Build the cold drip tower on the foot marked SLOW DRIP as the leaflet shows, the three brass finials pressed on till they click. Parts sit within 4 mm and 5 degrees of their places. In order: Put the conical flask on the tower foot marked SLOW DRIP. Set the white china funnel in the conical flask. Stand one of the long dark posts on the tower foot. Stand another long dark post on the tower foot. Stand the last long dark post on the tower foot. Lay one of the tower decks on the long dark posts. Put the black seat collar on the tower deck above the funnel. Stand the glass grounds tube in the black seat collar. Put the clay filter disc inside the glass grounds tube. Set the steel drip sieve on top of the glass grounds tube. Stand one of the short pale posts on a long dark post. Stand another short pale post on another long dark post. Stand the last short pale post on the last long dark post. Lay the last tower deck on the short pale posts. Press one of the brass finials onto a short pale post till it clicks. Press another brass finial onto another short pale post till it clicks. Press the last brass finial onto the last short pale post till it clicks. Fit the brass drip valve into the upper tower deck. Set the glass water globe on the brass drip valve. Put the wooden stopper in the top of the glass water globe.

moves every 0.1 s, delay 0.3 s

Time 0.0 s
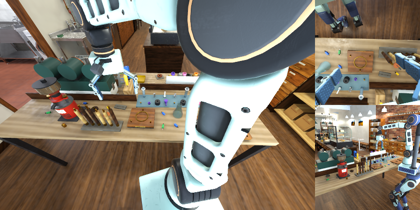C546 R461576340500600500403500474138e523500278 E485546

hold
E510499
E535498
E568497
E597495
E613494
E612494
E593495
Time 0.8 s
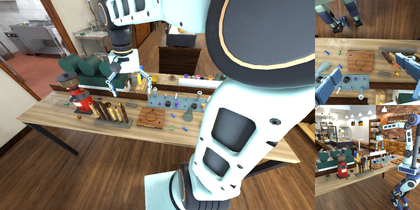C545 R481577346500600500400500491138e531500274 E495546

E560497
hold
hold
hold
hold
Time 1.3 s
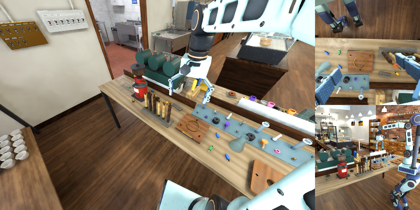C544 R540577342500600500408500540138e549500255 E524544

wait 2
R508504498500499500460
R517508496500499500460
R529514494500498500460
R539519491500497500460
R546522490500497500460
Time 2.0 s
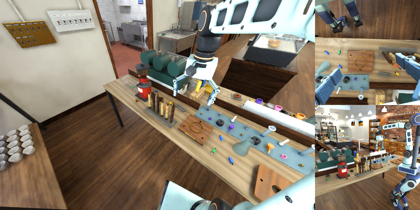C544 R544578341500600500409500542137e549500254 E525544

R548523489500497500460
R548524489500497499468
R549524489500497499500
R548523489500496499500
R548523489500496499500
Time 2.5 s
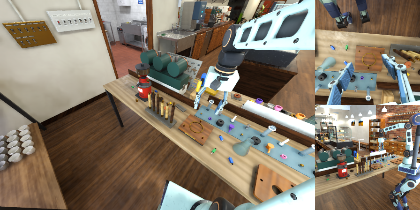C544 R565588337499600500407499537073e550500252 E525544

R548523489500497500500
R548523489500497500500
R549523489500497499500
R549523489500497499500
R548523490500496499500
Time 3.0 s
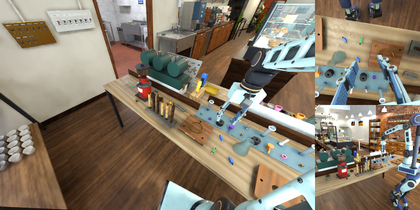C544 R592601331499600500405499531056e558501255 E525544

R548523489500496499500
R546522490501497499500
R542521490501497499500e528511505
R532515493e522509502
R521510495500499499500
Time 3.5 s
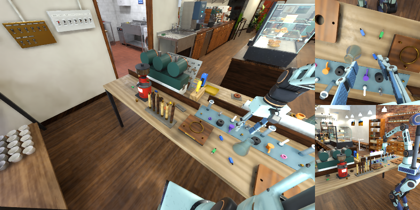C544 R618614324499600499403499524056e572506261 E525544

R509504498
R503501500
hold
hold
R498505499
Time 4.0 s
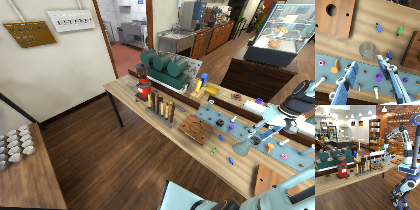C544 R634622321499600500402499521056e582510263 E525544

R496510497
R496517497
R498521498500499500500
R499523499
R500520499
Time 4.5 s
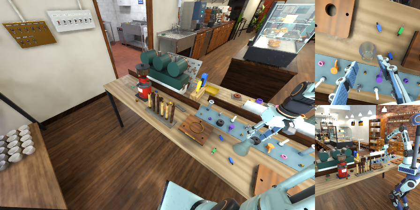C544 R633624320500600500402500521056e582510263 E525544

R500516500
R500511500
R500506500
R500502500
hold
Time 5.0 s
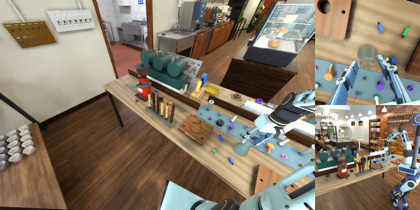C544 R632635320500600500402500520056e586513266 E525544

R500500500500500500470
hold
hold
hold
hold
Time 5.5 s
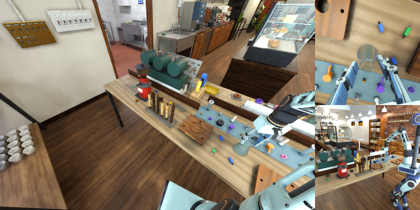C544 R632636320500600500402500520054e587513267 E525544

hold
R500498500
R500493500
R500486500
R500483500
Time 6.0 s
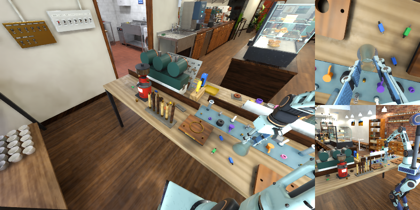C544 R632636320500600500402500520037e587513267 E525544

R500483500
R500489500
R500496500
hold
hold
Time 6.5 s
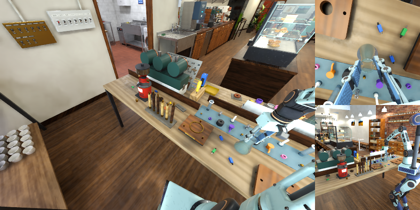C544 R632630320500600500402500520037e584511265 E525544

R494495503
R487489508
R477484515
R468482522
R461484526
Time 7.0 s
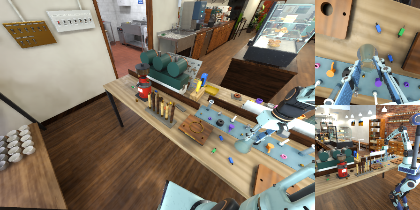C544 R631627321500600500402500520037e583511264 E525544

R458487527
R461492524
R466495521
R476498516
R482499512
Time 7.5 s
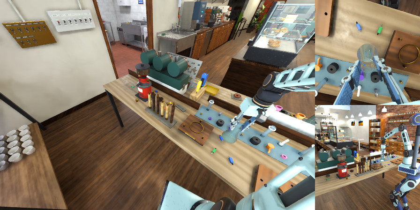C544 R612619334500600500402500520037e574508266 E525544

R479500514
R472501519
R464503524
R458506527
R458509527501501500500
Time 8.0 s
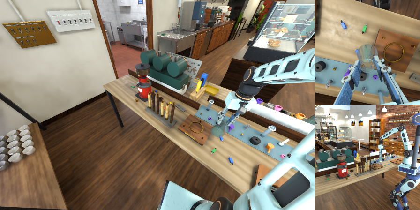C544 R598619342500600500402500520037e570507269 E525544

R462511525
R472510518
R482507511
R492503505
hold
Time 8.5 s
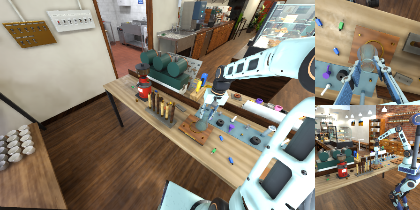C544 R577623356501600500402501521037e567510279 E525544

hold
hold
R500500499
R499502498
R499503498
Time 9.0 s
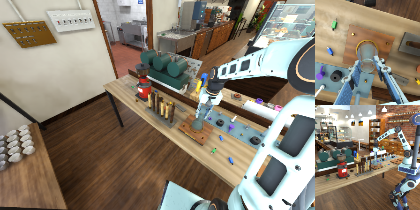C544 R574625358500600500402500521037e566512281 E525544

R499503498
R499504497
R499504497
R499504498
R500504500
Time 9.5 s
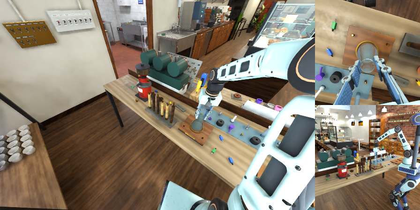C544 R573626357500600500402500521037e566512281 E525544

R500505500
R500504500
R500503500
hold
hold
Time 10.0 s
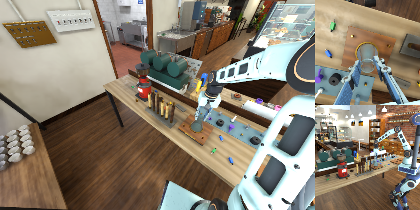C544 R573629356500600500402500521037e566512282 E525544

R500501500500500500513
hold
R500501500
hold
R500496500
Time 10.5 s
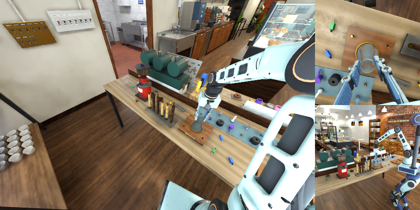C544 R573630357500600500402500521042e567512282 E525544

R500489500e502497495
R501480500500499500500e501496492
R504473502499497500500
R508473504498493500524
R514479507497487500500
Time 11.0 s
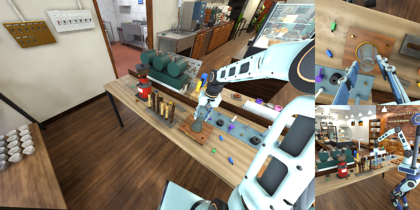C544 R573627357500600500402500521050e567512281 E525544

R519486510496484500500
R521491511495483500500
R521495511495482500500
R521497511495482500500
R519498511496484499500
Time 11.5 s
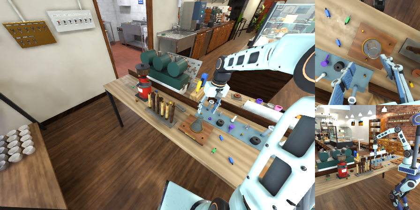C544 R580615360501600495400501500074e569512281 E525544

R516499509497486499500
R513500507498489499500
R511501506498491499500
R512502506498491498500
R514503508497488498500
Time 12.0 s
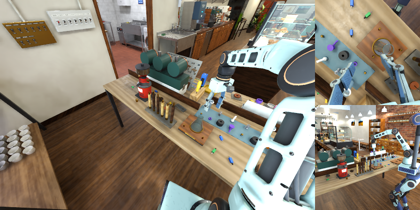C544 R590613366503599488405500470074e575520290 E525544

R518507510497485498500
R519512511497483498500
R520517510496482497500
R519522510496482497500
R518527510497483497500
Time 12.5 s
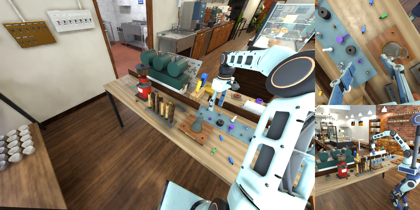C544 R598616370509598484414500449074e578526296 E525544

R517531509498484496500
R513528507499486497500
R508522505499490498500
R505513503500495498500
R502506501500498499500
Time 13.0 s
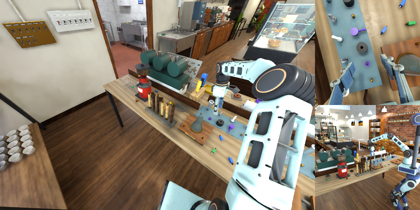C544 R608630375520596482435500424074e581536304 E525544

hold
hold
hold
R500497500
R500491500e502492499
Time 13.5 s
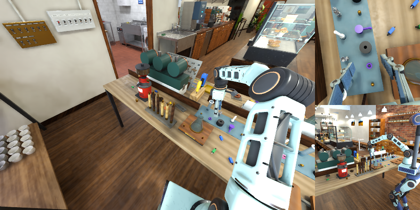C544 R610635376523596483441500420074e582538306 E525544

R500483500e502484500
R500477500e501479500
R499475500e500478499
R500476500e500479499
R500481500e500481500
R500487500e500483502
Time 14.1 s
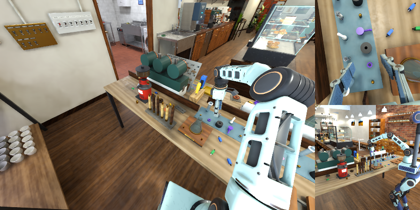C544 R610634376523596483440500420074e583538305 E525544

Re500490502
hold
hold
hold
hold
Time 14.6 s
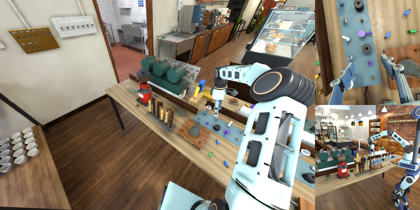C544 R610635376523596483440500420074e583538306 E525544

B502500498
B510497490
B524493476
B538489462
B548485451
